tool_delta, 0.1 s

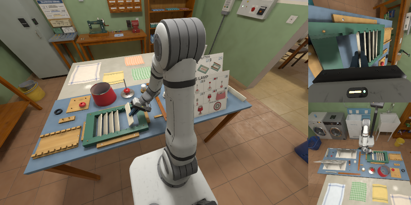R -149 562 388, -65 70 -27, -67 -71 -21, 6. Base. Camera 656, 0 75 66, 100 0 0

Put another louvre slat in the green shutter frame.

R500500513500500500494
